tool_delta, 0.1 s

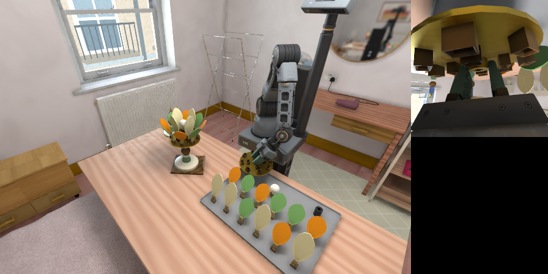R 246 644 792, -55 83 9, 1 11 -99, 31. Base. Camera 1573, -1 54 84, 100 1 0

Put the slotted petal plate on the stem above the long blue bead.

R471468484518509499469 B500500500
